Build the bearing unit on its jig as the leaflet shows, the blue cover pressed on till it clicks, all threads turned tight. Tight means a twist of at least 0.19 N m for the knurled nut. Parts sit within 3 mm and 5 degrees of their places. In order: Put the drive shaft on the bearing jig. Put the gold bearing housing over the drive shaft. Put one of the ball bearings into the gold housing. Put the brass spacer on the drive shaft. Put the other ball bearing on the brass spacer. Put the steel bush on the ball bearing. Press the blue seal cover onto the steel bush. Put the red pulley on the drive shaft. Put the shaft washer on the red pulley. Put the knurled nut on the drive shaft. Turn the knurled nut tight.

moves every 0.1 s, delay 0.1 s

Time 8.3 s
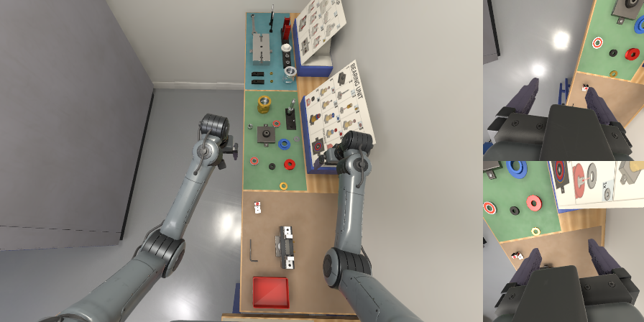C569 R589694318500600500600500498094e567646230 L481680323500600500600500498094e449642241

hold
B501500503
B504499512
B508497525
B512496537
B515495548
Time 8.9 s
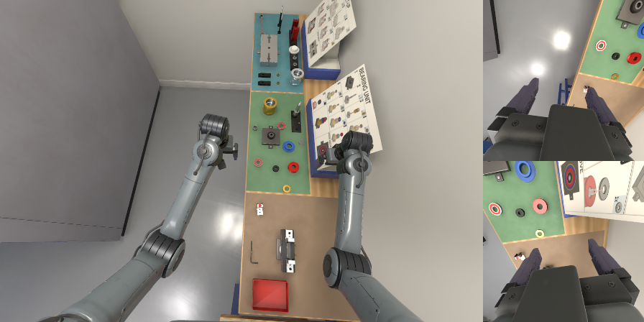C569 R585693320500600500600500500094e566645230 L478679324500600500600500500094e447641241

B518494557
B520494564
B522494570
B523493574
B524493575
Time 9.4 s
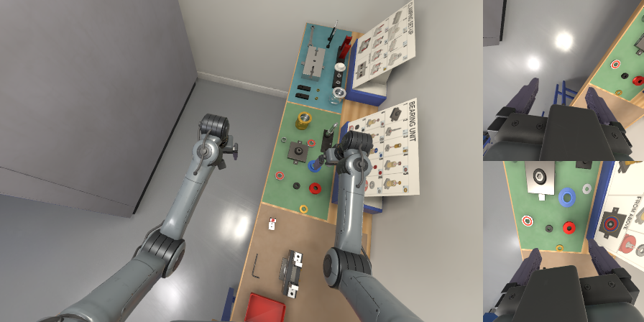C569 R583694319500600500600500500094e564646227 L475680322500600500600500500094e446642239

B524493575
B523493572
B521494568
B519494561
B517495553
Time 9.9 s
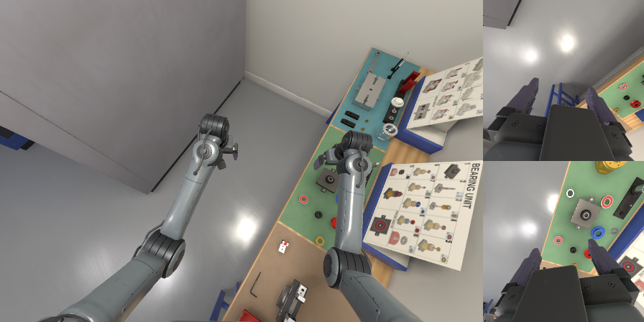C568 R587695325500600500600500502094e570647234 L479681326500600500600500502094e451643242

B514496543
B510497532
B505498520
B502499508
hold
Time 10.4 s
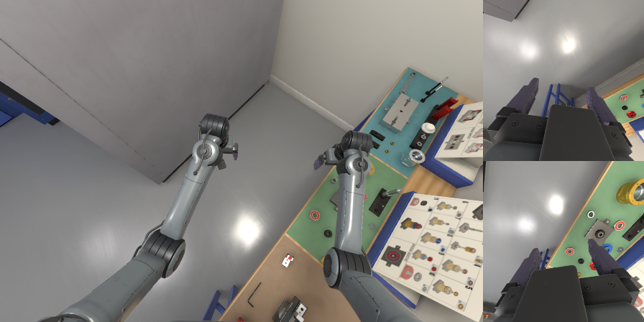C568 R589696318500600500600500496094e567648231 L481682325500600500600500497094e448645243

hold
hold
hold
hold
R500502500 L500502500
R500508500e500508500 L500508500e500508500
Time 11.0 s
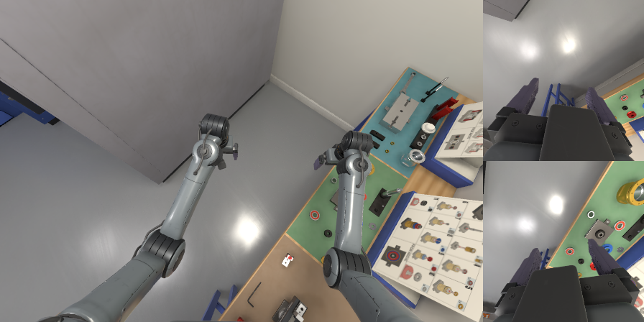C568 R589697318500600500600500496094e567648231 L482683325500600500600500496094e448645243

R500516500e500517500 L500516500e500517500
R500522499e500522500 L500522499e500522500
R500526500e500521500 L500526500e500522499
R500525500e500521500 L500525500e500521499
R500521500e500521500 L500521500e500521500
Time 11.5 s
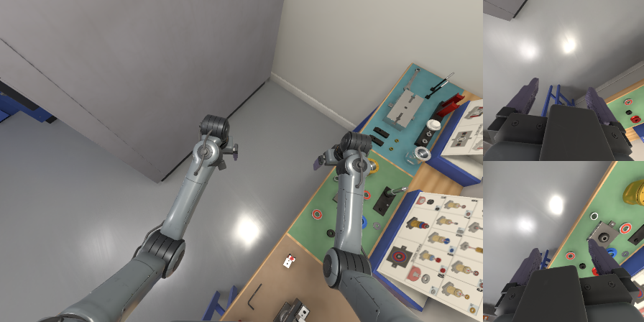C569 R588700318500600500600500498094e567649230 L481686323500600500600500498094e449645240

R500520500e500521500 L500520500e500521500
R500520500e500521500 L500520500e500521500
R500518500e500521500 L500518500e500520500
R500513500e500519501 L500513500e500519501
hold
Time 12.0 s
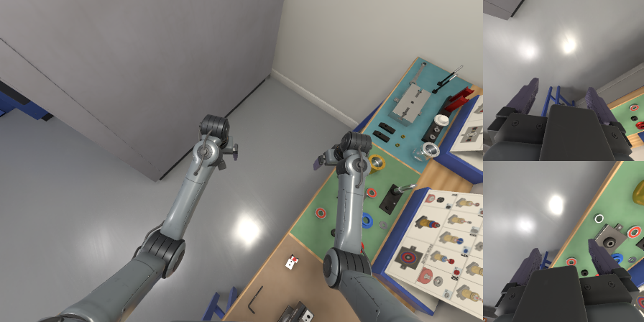C569 R587697318500600500600500497094e565649230 L480683324500600500600500497094e447645241

hold
hold
hold
hold
R513500498500501500460
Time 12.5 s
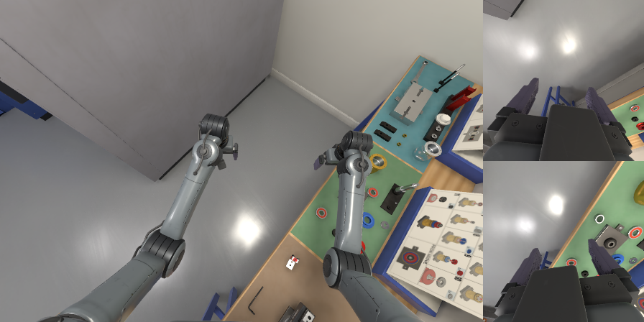C568 R587694319500600500600500499094e567646231 L480680324500600500600500499094e448643241

R527500495500503500460
R540499492502508500460
R546499491503512500500
R550499491504514499500
R552498491505514498460
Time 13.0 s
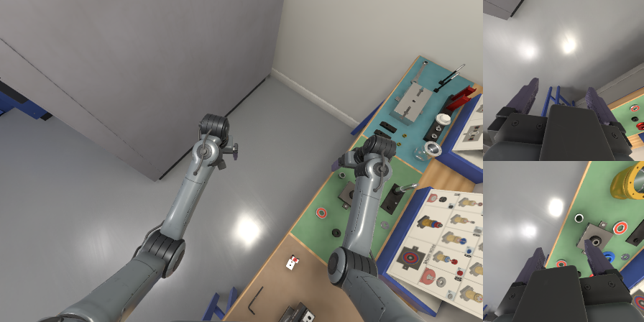C568 R606694316500600503599501485073e570646231 L480680324500600500600500499094e448643241

R552498491506514498468
R551499491505515498500
R551499491505515498500
R552498491505514497500
R551498491505514497500
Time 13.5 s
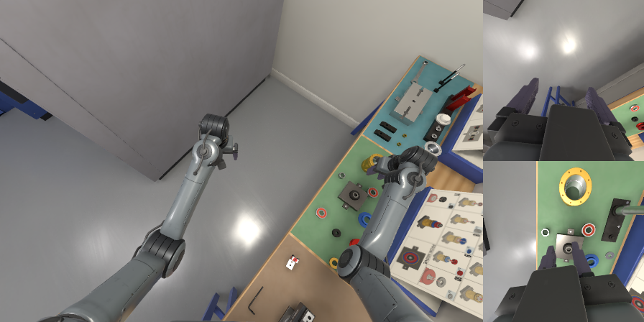C568 R635693311505599513591501458034e576645232 L480680324500600500600500499094e448643241

R552499491505514497500
R552499490503514497500
R551500489501514498500
R551501490501514499500
R549502490500512500500
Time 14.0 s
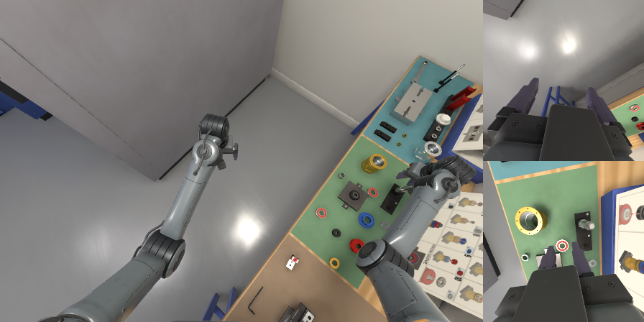C568 R663693306513598516576500436034e588640235 L480680324500600500600500499094e448643241

R538503492500507500500
R526505495
R512505497
hold
R500500500
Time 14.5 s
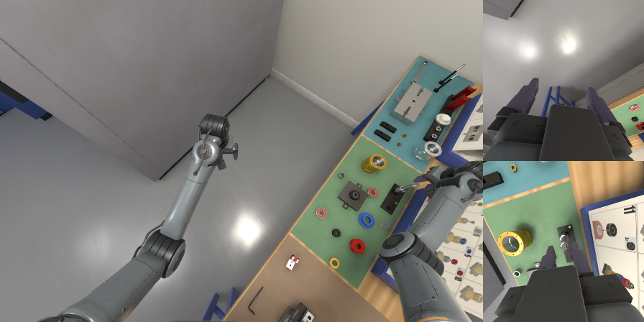C568 R678695303514598515570501429034e599633240 L480680324500600500600500499094e448643241

hold
R500502500
R500511500
R499520501500500499500
R499523501
R499523500
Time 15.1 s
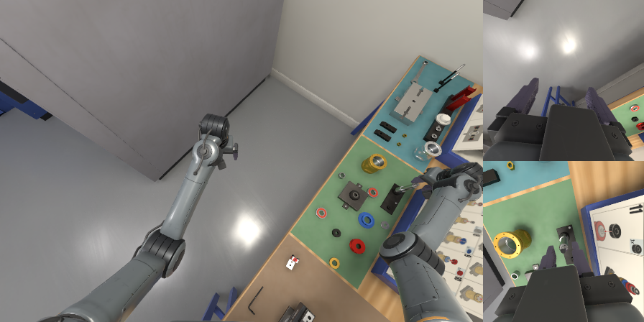C568 R678699303515598515570500429034e600632240 L480680324500600500600500499094e448643241

R500520500
R500517500
R500510500
hold
hold
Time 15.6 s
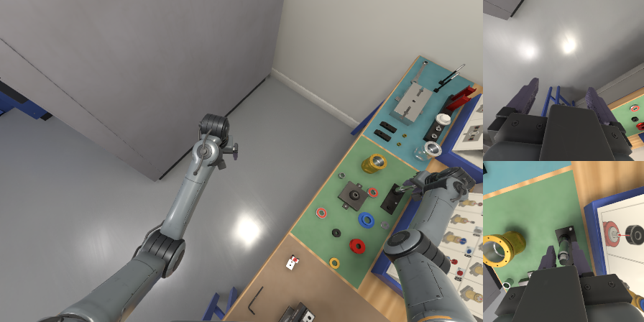C568 R678709303515598515570500429034e601630241 L480680324500600500600500499094e448643241

hold
R500500500500500500466
hold
hold
hold
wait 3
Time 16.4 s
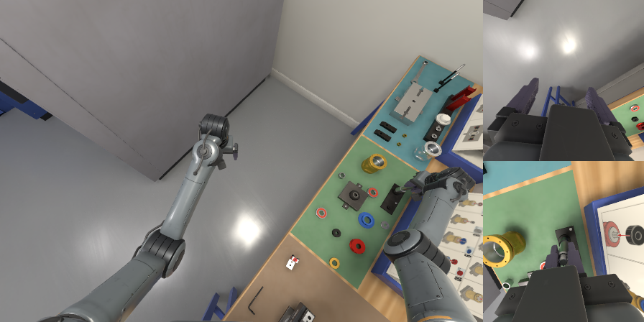C568 R678709303515598515570500429019e601631241 L480680324500600500600500499094e448643241

hold
R500499500
R500490500
R497481500
R484482499
R467488497
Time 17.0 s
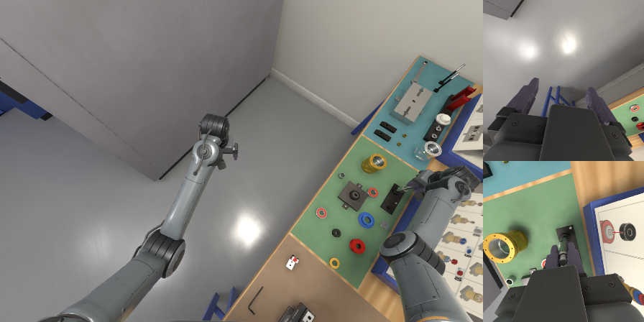C568 R675703303515598515570500429019e597634239 L480680324500600500600500499094e448643241

R453494495 L499500500
R448496495
R446497495
R446497495
R446498495
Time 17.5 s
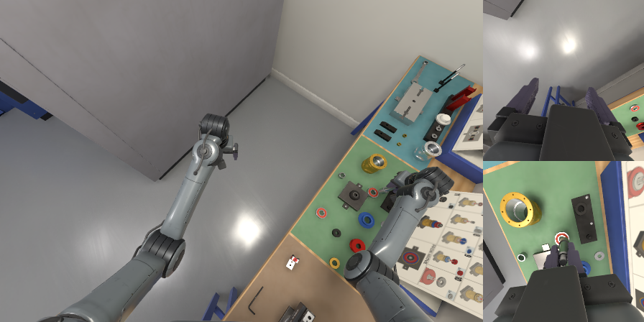C568 R650701300515598515570500429019e581645228 L480680324500600500600500499094e448642241

R448498495
R457499496500500501500
R468499497
R484499499
R495499500
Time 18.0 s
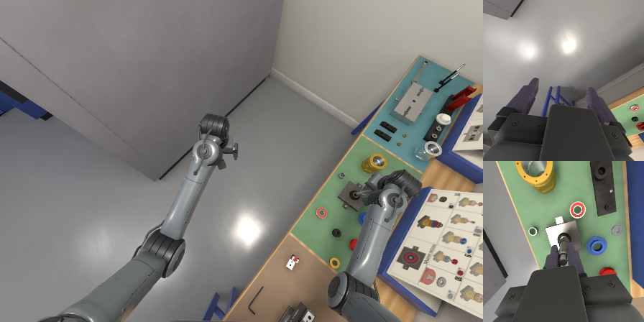C568 R627701297514598515570500429019e569650215 L479680324500600500600500499094e448642241

hold
hold
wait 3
R502499500
hold
hold
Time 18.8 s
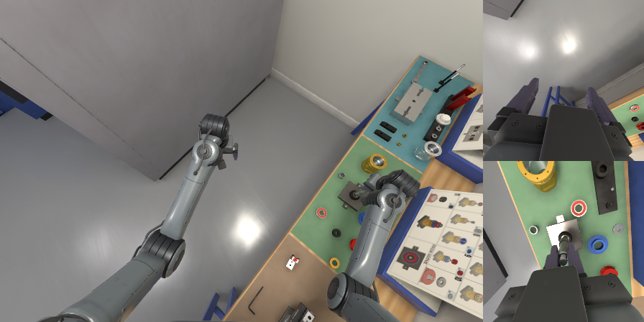C568 R627701297514598515570500429019e569650215 L480680324500600500600500499094e448643241

hold
R500503501
R501507500
R501509500
R500508500
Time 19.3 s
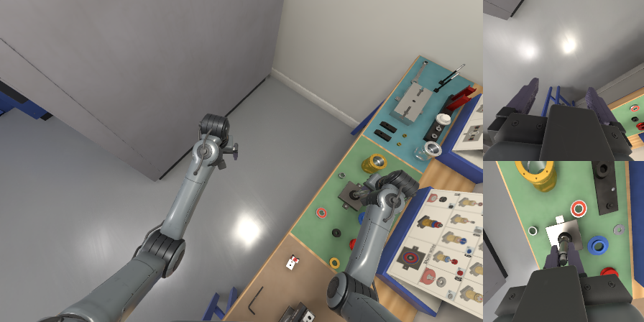C568 R627703297514598515570500429019e568650215 L480680324500600500600500499094e448643241

R500507501
R500506500
R500503500
hold
hold
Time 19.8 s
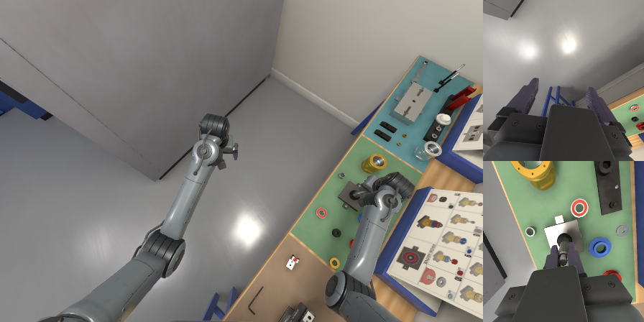C568 R627706297514598515570500429019e568650216 L480680324500600500600500499094e448643241

R500501500500500500540
R500501500500500500540
R500501500500500500540
R500501500500500500540
R500501500500500500540
R500500500500500500540
R500500500500500500535
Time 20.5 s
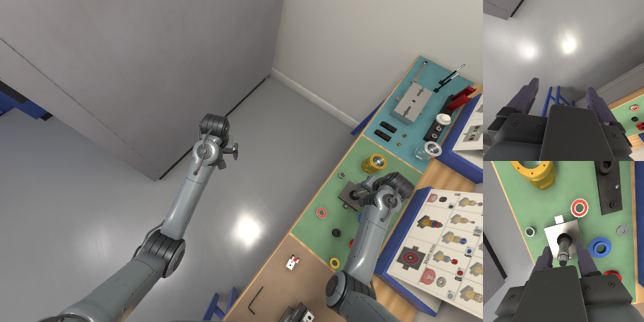C568 R627707297514598515570500429059e568650216 L480680324500600500600500499094e448643241

hold
hold
hold
hold
hold
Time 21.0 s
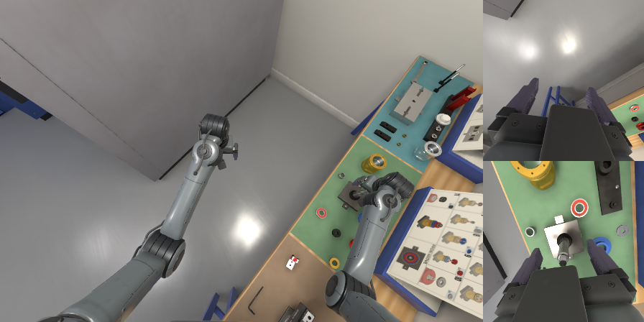C568 R627707297514598515570500429090e568650216 L480680324500600500600500499094e448643241

R503497504
R508493511500499500500
R517491522501497498500
R526494533504495496500
R531498541505494495500
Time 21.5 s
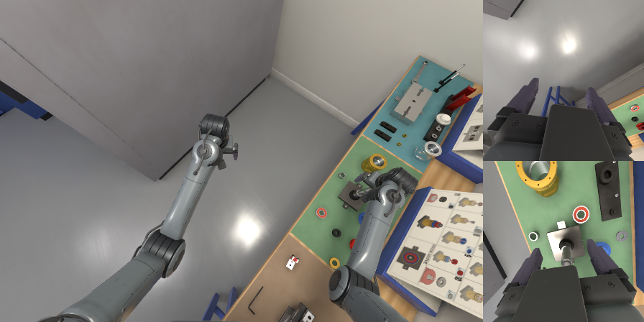C568 R631704302515598515572500430090e571649220 L480680324500600500600500499094e448643241

R533499544506493495500
R534500544505493496500
R533502543504493497500
R528504538503495498500
R521507528502497499500
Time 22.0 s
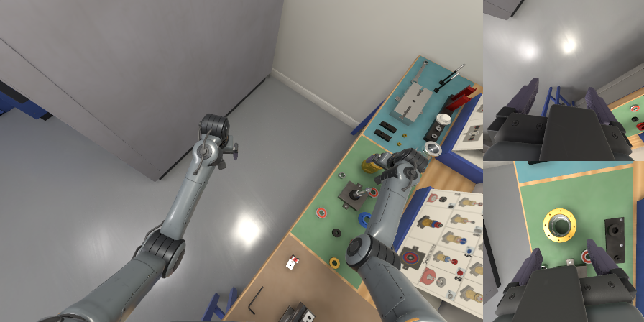C568 R649705326520595526580500440090e583639241 L480680324500600500600500499094e448643241

R512507516
R504504506
hold
hold
hold
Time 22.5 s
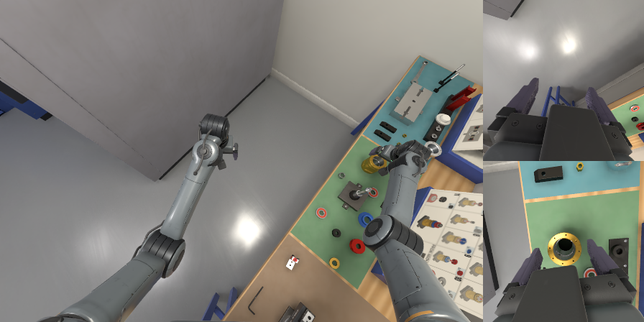C568 R654707334520594528582500442090e590631250 L480680324500600500600500499094e448643241

R500511500
R500522500
R500525500
R500521500
R500512500
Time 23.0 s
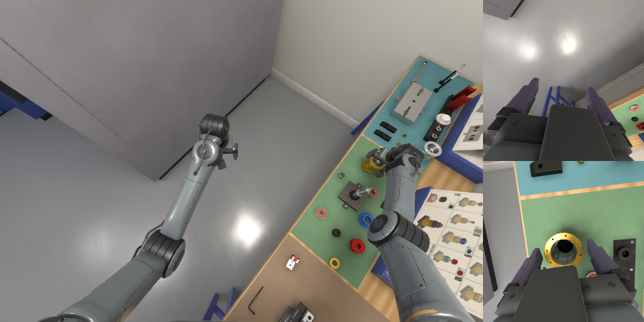C568 R654715334520594528582500442090e593628252 L480680324500600500600500499094e448643241

hold
hold
R500500499
hold
R500500500500500500460
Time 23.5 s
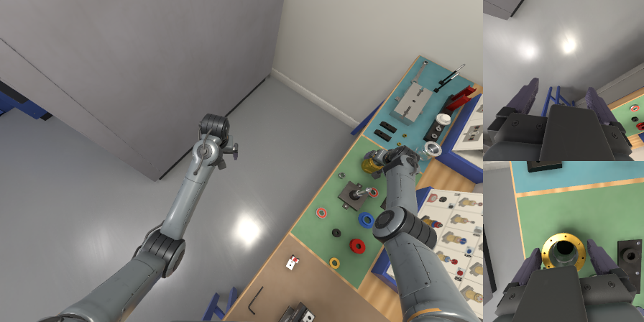C568 R654718334520594528582500442090e594626254 L480680324500600500600500499094e448643241

R500500500500500500460
R500500500500500500460
hold
R500500500500500500460
R500500500500500500490
